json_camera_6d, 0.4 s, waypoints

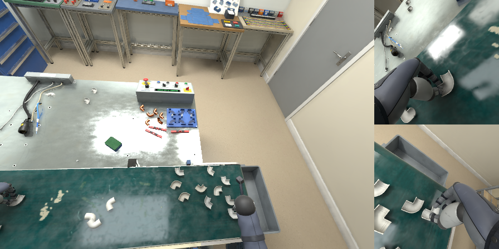R 240 408 752, -34 53 78, 94 21 27, 4, tips 15 33 124, 15 61 126, 6 43 74, -9 40 66, -22 39 59. L -787 334 699, -15 71 68, -1 69 -72, 0, tips 15 -39 124, 16 -54 126, 7 -44 74, -10 -40 66, -21 -39 59. Base. Camera 1011, 13 -55 -83
{"right": {"position": [0.240, 0.408, 0.752], "rotation": [0.018, -0.821, 0.570, 0.939, 0.209, 0.272], "gripper": 0.004, "thumb": [0.015, 0.033, 0.124], "index": [0.015, 0.061, 0.126], "middle": [0.006, 0.043, 0.074], "ring": [-0.009, 0.040, 0.066], "little": [-0.022, 0.039, 0.059]}, "left": {"position": [-0.787, 0.334, 0.699], "rotation": [0.988, 0.119, 0.099, -0.010, 0.689, -0.725], "gripper": 0.000, "thumb": [0.015, -0.039, 0.124], "index": [0.016, -0.054, 0.126], "middle": [0.007, -0.044, 0.074], "ring": [-0.010, -0.040, 0.066], "little": [-0.021, -0.039, 0.059]}, "base": [0.000, 0.000, 0.000]}

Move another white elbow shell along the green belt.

{"right": {"position": [0.240, 0.408, 0.752], "rotation": [0.018, -0.821, 0.570, 0.939, 0.209, 0.271], "gripper": 0.004, "thumb": [0.015, 0.033, 0.124], "index": [0.015, 0.061, 0.126], "middle": [0.006, 0.043, 0.074], "ring": [-0.009, 0.040, 0.066], "little": [-0.022, 0.039, 0.059]}, "left": {"position": [-0.765, 0.324, 0.675], "rotation": [0.985, 0.152, 0.077, -0.048, 0.683, -0.729], "gripper": 0.001, "thumb": [0.015, -0.043, 0.123], "index": [0.017, -0.048, 0.124], "middle": [0.007, -0.044, 0.071], "ring": [-0.010, -0.040, 0.063], "little": [-0.021, -0.039, 0.057]}, "base": [0.000, 0.000, 0.000]}
